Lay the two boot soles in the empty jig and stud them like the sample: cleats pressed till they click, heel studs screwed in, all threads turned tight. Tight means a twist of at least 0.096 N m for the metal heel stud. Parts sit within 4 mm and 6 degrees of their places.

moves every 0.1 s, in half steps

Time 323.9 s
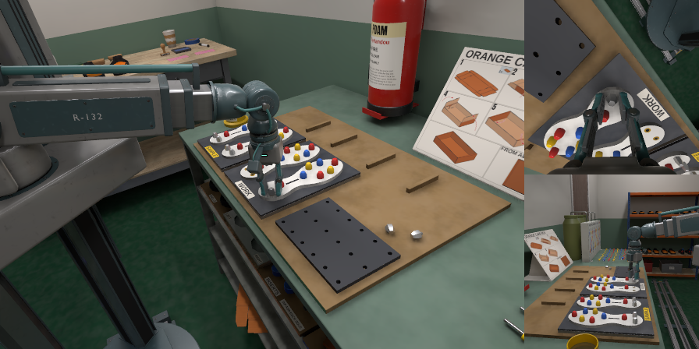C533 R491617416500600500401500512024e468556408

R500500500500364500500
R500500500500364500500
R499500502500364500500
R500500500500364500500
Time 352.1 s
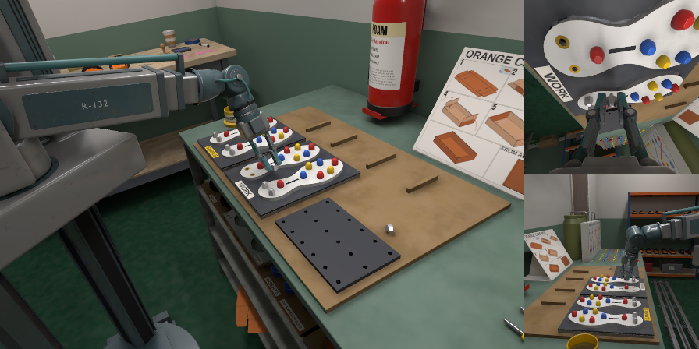C533 R490611438534589470586483548018e451556439

R412516536449464505500
R436516525465474503500
R456516517481484504500
R477512509
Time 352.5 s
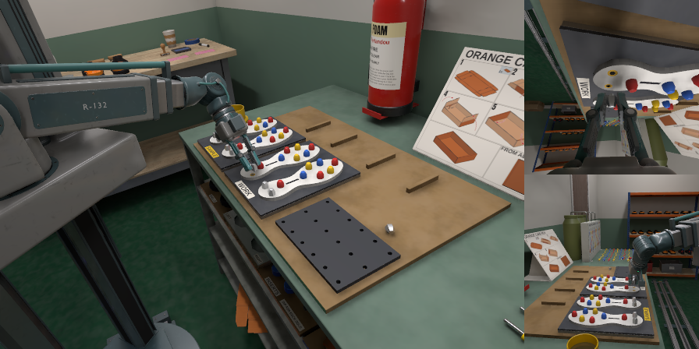C533 R478614443539581456576499565018e439562450

hold
hold
hold
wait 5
R501506498
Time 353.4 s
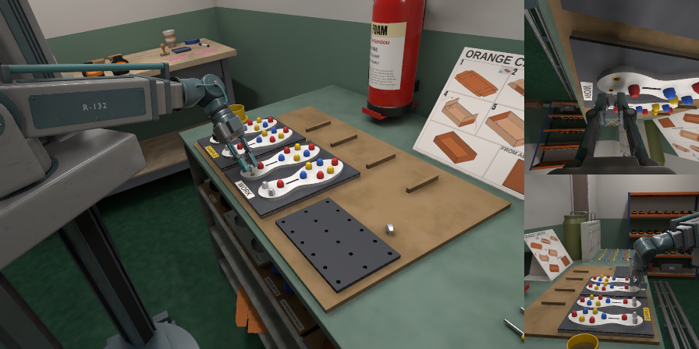C533 R476615443539581456575500566018e438562450

R501510498
R501512498
R500510500
R500508500
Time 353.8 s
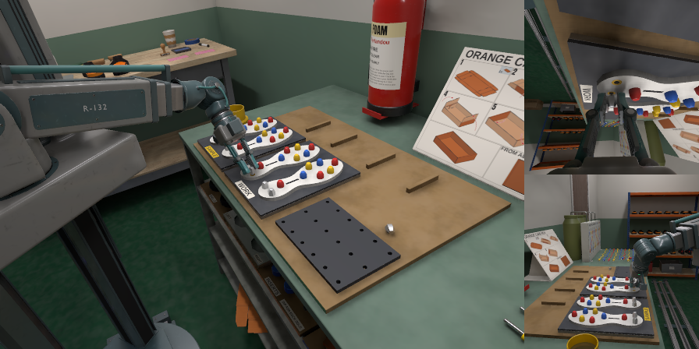C533 R476616443539581456575500566018e438564450

R500506500
hold
hold
R500502500500500500510
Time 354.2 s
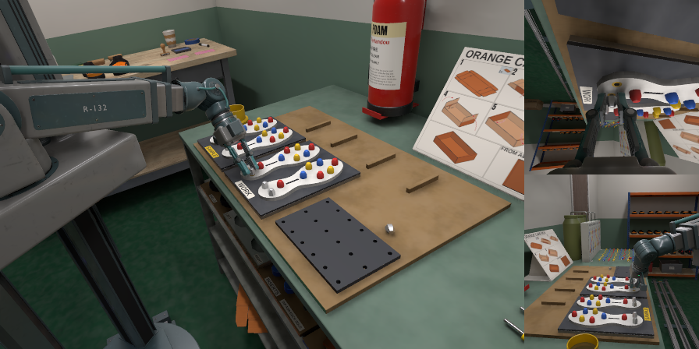C533 R476617443539581456575500566018e438564450

R500502500500500500505
hold
R500502500
hold
